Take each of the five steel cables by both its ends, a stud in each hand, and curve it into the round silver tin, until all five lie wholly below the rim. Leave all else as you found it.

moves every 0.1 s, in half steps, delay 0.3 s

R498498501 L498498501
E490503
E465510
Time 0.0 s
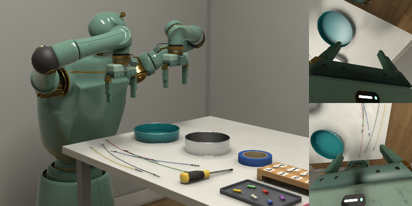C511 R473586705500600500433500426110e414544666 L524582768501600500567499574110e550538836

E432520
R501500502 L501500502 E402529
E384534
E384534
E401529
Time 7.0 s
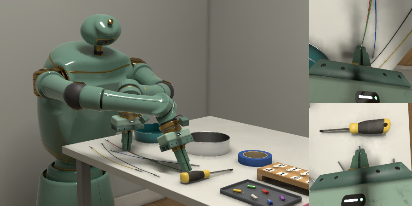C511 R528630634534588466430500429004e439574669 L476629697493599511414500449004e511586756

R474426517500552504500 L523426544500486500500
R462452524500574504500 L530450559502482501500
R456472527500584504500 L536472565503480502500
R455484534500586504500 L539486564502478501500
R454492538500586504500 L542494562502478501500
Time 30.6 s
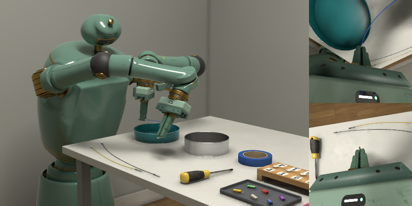C511 R506610669453583471443496582004e461553693 L494609729490599496478494403004e547564787

R503498569506588501500 L558500497502482501500
R512500570506588501500 L557500494502480501500e511510520
R520500568506588501500 L560500489500480500500
R529498561504586500500 L560498484499482502500
R540498554505586499500 L560498477499482502500
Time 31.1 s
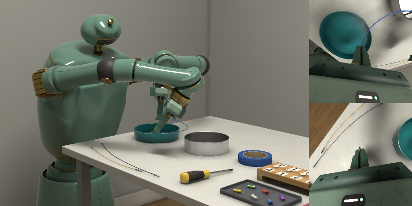C511 R504610687447583518522492597004e462559693 L510609729490599496496495400004e552566795

R552498547506586497500 L561498471499480502500
R563496535505588496500e472566465 L566498462499480502500
R571496525505586496500 L568498456499482502500
R580498514505586496500 L568498452499482502500
R582498506503582495500 L566500451497482501500
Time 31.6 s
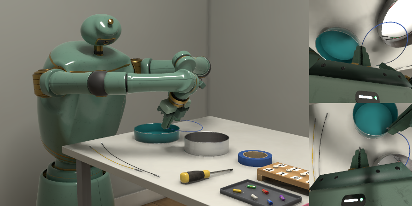C511 R515610702478581554586490551004e455571681 L527609723488599494514496401004e552567796

R569496501503566495500 L552500459497486501500
R548496498503544495500 L533498471498490499500
R524498498500522496500 L515498486
L502498497
hold
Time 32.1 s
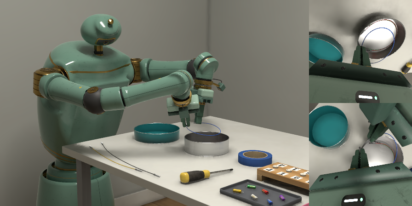C511 R534610705520580557598488484004e453582680 L544609711487599492529496404004e548568787

hold
R502508497 L501508498
R506520494 L502518497502500501500
R511532490502500501500 L507532492
R510538487 L510540492
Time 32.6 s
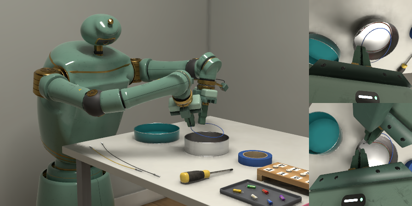C511 R536610705524580555597486478004e453583680 L545609710488599491530495405004e547568787

R506542490500494500500 L508544495500506500500
R502544492498486499500 L507542500498514499500
R500538493498480499500 L508536502498520499500
R498528492498476499500 L509528505500524500500
R497514494498480499500 L504516505500520500500
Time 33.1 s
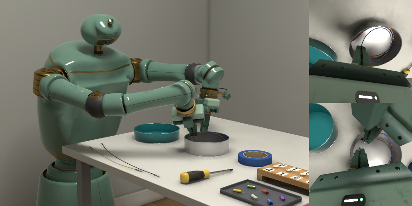C511 R538620702522579557597487482004e456585684 L547620708487599493527497404004e546575785

R498504496500488500510 L502506504498512499510
R498500499500494500508 L502498501498506499508
hold
hold
L499498502
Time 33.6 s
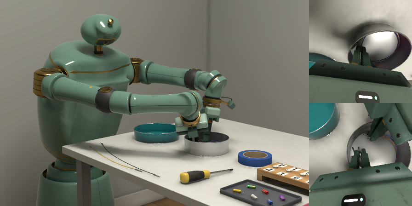C511 R538626700512579560599486498013e463581692 L549625709486599494511496401013e546578784

hold
hold
hold
hold
R500486500 L498488499
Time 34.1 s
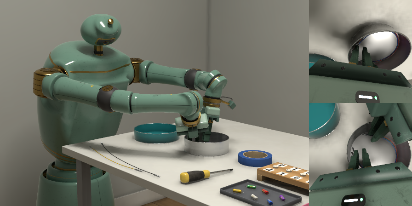C511 R538626700512579560599486498012e463581692 L549625709486599494510496401012e546578784

R503472499 L498476496
R498450503 L493456500
R487434506500496500500 L483442509500502500500
R455444509500488500500 L451448532500504500500
R424462506499478502500 L417466554502508501500
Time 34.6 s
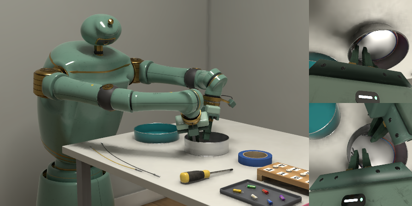C511 R538622700512579560599486498012e463578692 L549622709486599494510496401012e546575784

R407480492499468502500 L398480563502512501500
R404488474499460502500 L394490563502516504500
R405494453499452502500 L392496557502518504500
R406498435497446501500 L390498553502520504500
R408498420496442502500 L392498550502522504500
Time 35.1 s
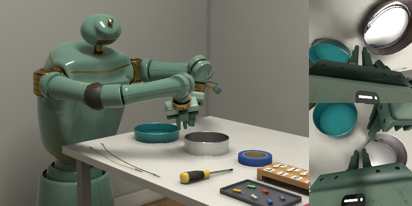C511 R522611699501580560598487517012e450576677 L530612720486599495503495400012e551571794

R413500412496440502500 L393498544502522504500
R418500407497440501500 L399500538502522504500
R421500402497440501503 L404500534502522504503
R428500397496440500500 L409500528503524502500
R436498395494438499500 L412498523503524502500
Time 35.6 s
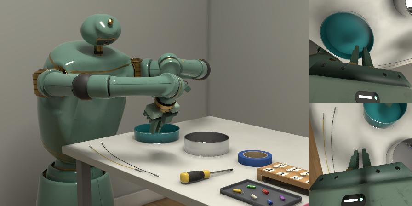C511 R498611679470581550576488564012e445563674 L502611733483599499484496401012e551569793

R444498398494426499500 L407498520502528504500
R458498410494416499503 L402498517502530504503
R480498435493406496500 L396500511502534504500
R502498462493402496500 L398500503502536504500
R515498474494398494500e459468483 L402498498502536504500
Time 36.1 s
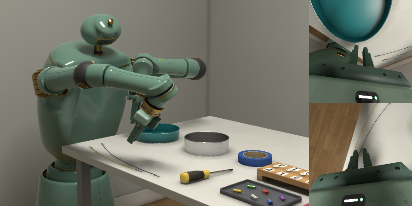C511 R480611651448583521524490596018e446556677 L476611739482598505461498408018e542567779

R522498478497400494500e451480476 L411498494502536504500
R528498477497400494500e451484476 L419498485502536504500
R533498475499402495500 L432500478502536504500
R537504473501404494500 L452504474501536503500
R539512469501404494500 L474510469502536501500
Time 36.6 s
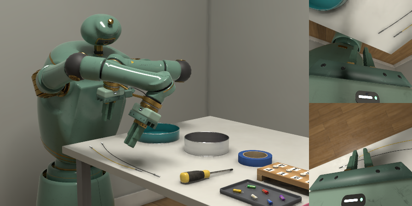C511 R483611641457585470436494577018e435549672 L450611739483598514432499426018e523568761

R543522467503402495500 L497520461503536502500
R545532466505404496500 L515528455502534501500
R548538466505406496500 L535534453502534501500
R547542467505410496500 L546536453502532501500
R536534475503432495500 L541530462500524500500
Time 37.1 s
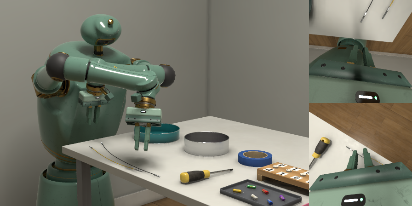C511 R494615633500587451400497494018e421553665 L442615730488597523411500454018e510573755

R523524481502454497500 L530520473500518500500
R509510489501478498500 L514508488
R502504497
L502500501
R499500502500500500500
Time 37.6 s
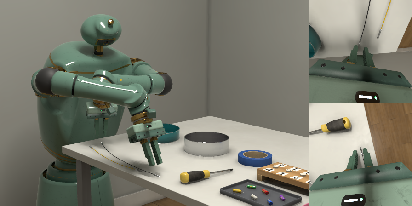C511 R504623627530588464424500435018e417562662 L452622720493596527403500476018e509578754

hold
R497502501 L499500502
R496512502500502500500 L499512502498500499500
R496522502500504500500 L499524502497500498500
R498526503 L501526503497500498500
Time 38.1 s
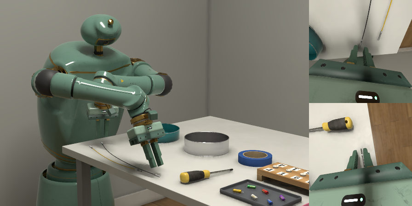C511 R504624626531588465425500434018e417562662 L452623720493596527403500476018e509579754

R498524503500502500500 L501522503497500498500
R498518503500502500500 L499518502
R497514501 L499514502497500501500
R499510502 L499510502
R497512501 L500508500
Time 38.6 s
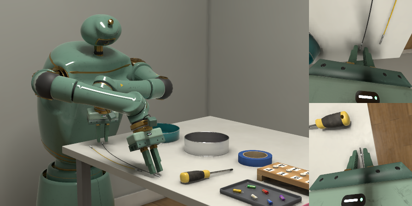C511 R503630627530588464423500436018e417565661 L452628720495597524403501476018e510583755

R497510501 L500506500
R497508501
hold
hold
R500506500502502501482 L500504500500500500482
hold
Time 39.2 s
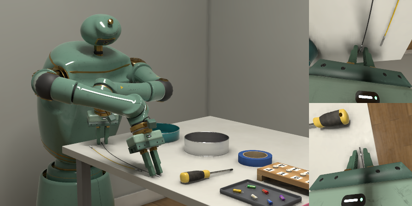C511 R503630627530588463423500436018e417565661 L452630721494597523403500476018e510585755

R502504504 L500502500
hold
L500502500
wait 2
R501486503 L500484500
R501464503 L501462498
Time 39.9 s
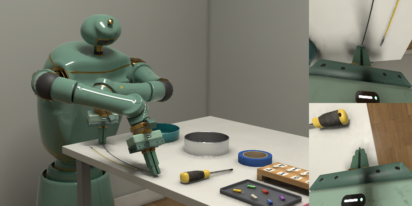C511 R503630627530588463423500437004e417565661 L452630721494597523403500476004e510585755

R499428502500502500500 L502430501500498500500
R497404505500506500500 L506410506500496500500
R495400509502524501500 L520406517501488498500
R493410512501544503500 L534414529501480498500
R492432518500564504500 L550436541502472501500
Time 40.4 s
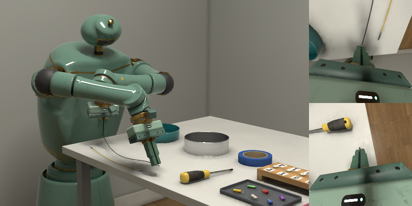C511 R503617627529588463421500438004e416558662 L453616721494597523403500474004e511573755

R489454523500578504500 L560456547502464501500
R487478527500584504500 L567478548503460499500
R483492532500586504500 L568492547503460499500
R483498541500586504500 L569498541503460499500e569500564
R483498553500584504500 L570500532503462499500e558504560
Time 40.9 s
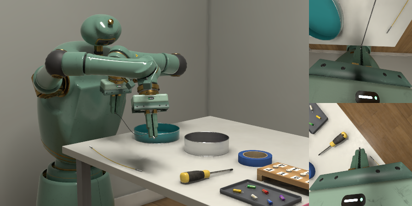C511 R500601632501589454400498494004e428546670 L467601731488597520414500448004e528559767

R482500562500586504500 L570502523503462499500
R487502566500584504500 L573502515504462500500
R492500572502582504500 L570500507504462500500
R497500577502582504500 L568498503502462501500
R503500581502580504500 L565500496502464501500
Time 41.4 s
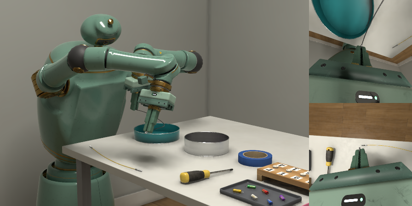C511 R496600647465588467427496568004e444545680 L486601739481597516439501421004e544560784

R510498582502580504500 L566500490502464501500
R517500582502578504500 L564498486502464501500
R524500586504578505500 L561498483502464501500
R530498587504576505500 L558500481501464503500
R535498583504574505500 L555500477501464503500
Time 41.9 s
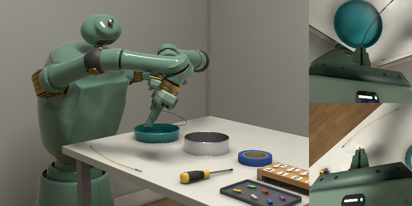C511 R498600668451587502495494600004e455549688 L505601737474596510470502405004e551560796

R538498581505576503500 L552498470501464503500
R544500575506576501500 L549498464500464504500
R554498566506578501500 L547498456500464507500
R563498558506578501500 L547500448500464507500
R571498544507578500500 L547500440499464506500
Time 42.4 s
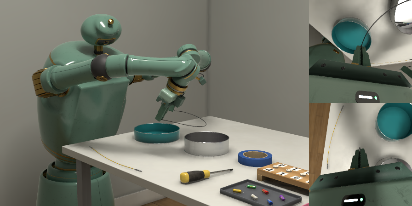C511 R508600691463585538562492578004e458555689 L520601729468595502504503400004e552561799

R576496528508572498500 L547498435497466505500
R567496512506556497500 L540498444498474503500
R551498504504536498500 L531498460496484502500
R526500499501518498500 L514498480497492501500
R510498499
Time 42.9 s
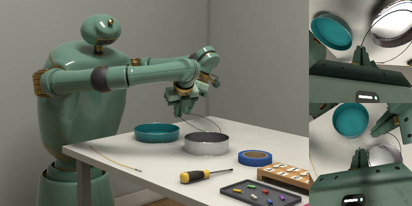C511 R527600702495581558597491522004e460564688 L533601714463593491535505406004e549562790

hold
L499498502
R497500501
R497506501501500498500 L498508499
R500516500 L497518498
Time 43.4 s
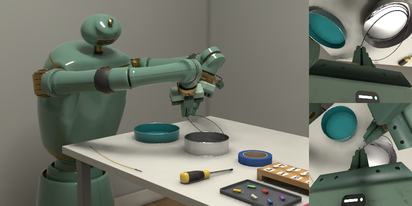C511 R530600702500581559599490514004e461564690 L535601711463592489538504408004e548563789

R500530500501502498500 L497532498498498499500
R499542502501504498500 L498544499
R500546500503504499500 L498548499499496502500
R502546501502506501500 L499546497499494502500
R506532501500516500500 L502532497500484500500
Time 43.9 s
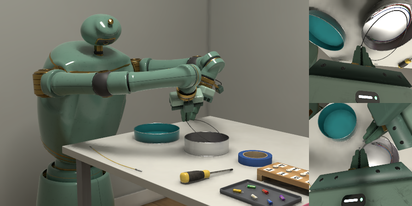C511 R530607702502581559599489512004e459569686 L535608711463592488539503408004e549567789

R508514498498528499500 L506514494501472498500
R510502494496534500500 L509502493499468497500
R512500495497534501500 L510500492501468498500
R511500497498532499500 L510500492502468497500e502486508
R510500494498532499500 L510500492502468497500e502484508
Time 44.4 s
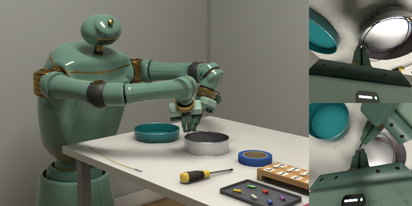C511 R532614701512581557599489494004e454576681 L536615709466592481555503417004e550571792

R510498494497534501500 L509498493501466498500
R511500497499532502500 L509498493501468498500
R508498498498524499500 L508500495501476498500
R505498499498516499500 L505500496501484498500
hold
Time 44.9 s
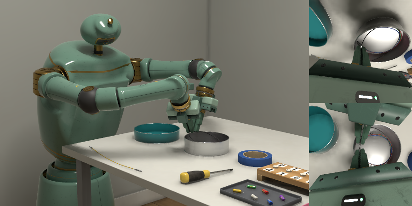C511 R536615700529582549593489464004e448580676 L539616706475593474578503438004e551568794

R500500500500502500500 L500498500500498500500
hold
hold
R497506505499502502500 L498506503
R496518507 L497516505502500501500
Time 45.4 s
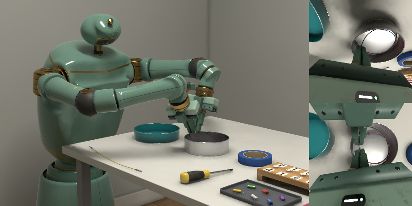C511 R537615700533582546590489457004e447581676 L540616706478594472583503444004e551568794

R497528505499500502500 L500528504503500499500
R498534503498500503500 L501534503504500498500
R499528502496502502500 L499526502504500498500
R497516501496502502510 L497516501504500498510
R497506501497500501508 L497506501501500498508
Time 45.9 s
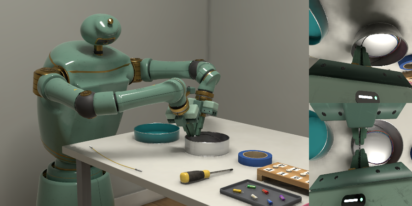C511 R536621701531583545589490456004e447584676 L540621706478594474583504444004e551570794

hold
hold
hold
hold
hold
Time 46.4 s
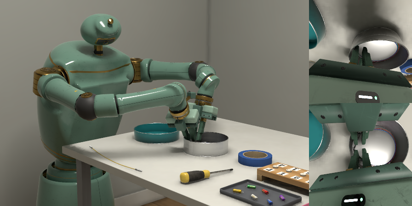C511 R536623701531584544589490456012e447585676 L540624706479595475583504444012e551571793

hold
hold
hold
hold
hold
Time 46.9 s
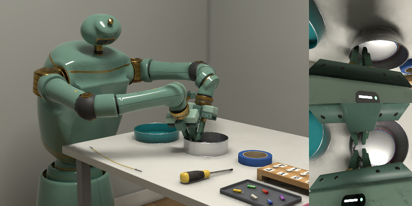C511 R536623701531584544589490456012e447585676 L540624706479595475583504444012e551571793

hold
hold
hold
hold
hold
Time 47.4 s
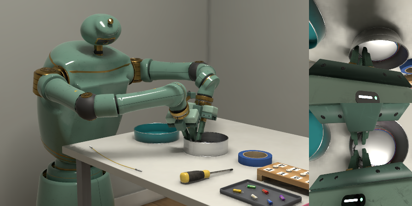C511 R536623701531584544589490456012e447585676 L540624706479595475583504444012e551571793

hold
hold
hold
hold
hold
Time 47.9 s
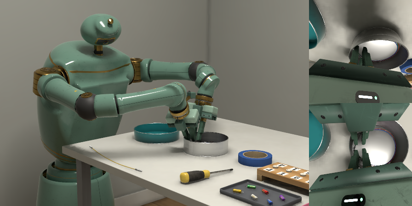C511 R536623701531584544589490456012e447585676 L540624706479595475583504444012e551571793

hold
hold
hold
hold
hold
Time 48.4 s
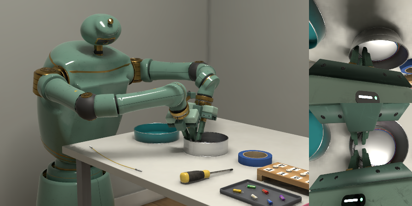C511 R536623701531584544589490456012e447585676 L540624706479595475583504444012e551571793

hold
hold
hold
hold
hold
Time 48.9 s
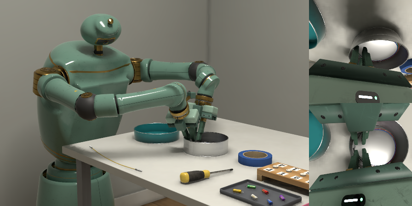C511 R536623701531584544589490456012e447585676 L540624706479595475583504444012e551571793

hold
hold
hold
hold
hold
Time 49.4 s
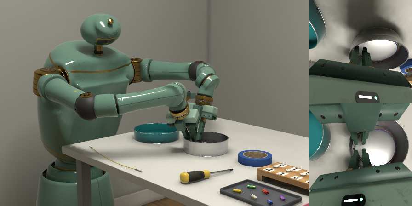C511 R536623701531584544589490456012e447585676 L540624706479595475583504444012e551571793

hold
hold
hold
hold
hold
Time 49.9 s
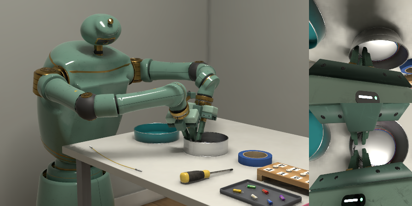C511 R536623701531584544589490456012e447585676 L540624706479595475583504444012e551571793

hold
hold
hold
hold
hold
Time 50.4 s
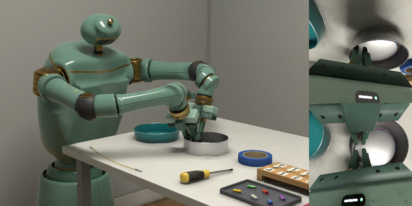C511 R536623701531584544589490456012e447585676 L540624706479595475583504444012e551571793

hold
hold
hold
hold
hold
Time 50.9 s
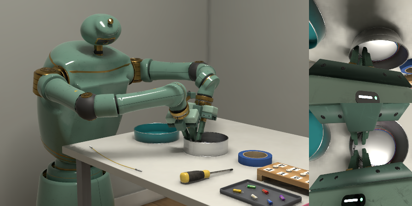C511 R536623701531584544589490456012e447585676 L540624706479595475583504444012e551571793

hold
hold
hold
hold
hold
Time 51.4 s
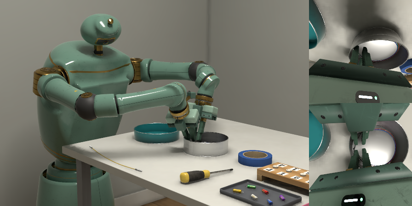C511 R536623701531584544589490456012e447585676 L540624706479595475583504444012e551571793

hold
hold
hold
hold
R502488501 L501488498
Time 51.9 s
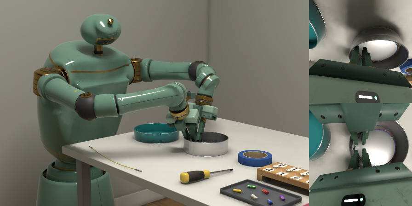C511 R536623701531584544589490456012e447585676 L540624706479595475583504444012e551571793

R503474499 L501474498
R496454500500496500500 L493454500500502500500
R484444500500486500500 L478442506500506500500
R458452489499462502500 L440450516501520498500
R433474479499436502500 L407472524504532498500e495470497
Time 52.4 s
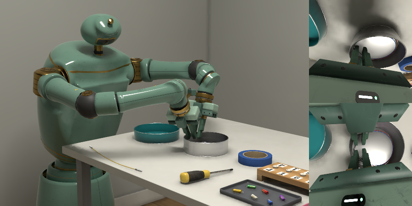C511 R536618701530584544590490457012e447582676 L540618706479595475583504444012e551569793

R425490470499418502500 L393490525505540496500e490480485
R426498464498410503500 L389496523505542496503e486490476
R429498458496408502500 L393498521503544495500e482494468
R431498455497408501503 L396500520502546497525e477494463
R438498452497408501500 L400500516502546497500e473496459
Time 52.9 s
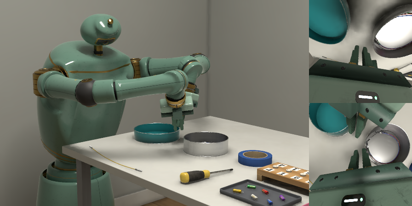C511 R520611694499585552598491515012e449570677 L516611711476596484563503422013e549562790

R443500448496406502500 L404500513502544497531
R447500444495406501500 L408498511503546495500
R448498442496406500503 L412498508501546494521
R451498441496406500500 L416498504499544495500
R455500439496406500500 L421500504499544497500
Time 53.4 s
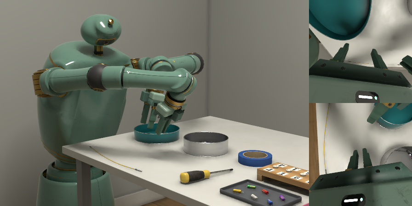C511 R504611680460586531551493586015e457560686 L489611715477597497524503403069e541561779

R458500438496408500500 L421500504500544496500
R459498436495408497500 L422500503499544495500
R463498437498408496500 L425498502498544496500
R468498440498410496500 L428500500498544496500
R472500444498410496500e420482458 L438502498496544495500
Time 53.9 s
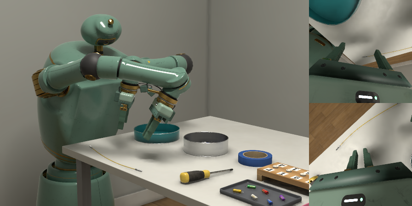C511 R492611662453587487466495594018e447549680 L467612716483598506482502402089e527561766

R478502450499408497500e411494457 L448504497496544495500
R487510455499406497500e411500462 L460508497496544495500
R493516461500408496500e414510465 L471514494495544497500
R499522469502408497500 L483522493495544497500
R507530476502408497500 L495528492495546497500
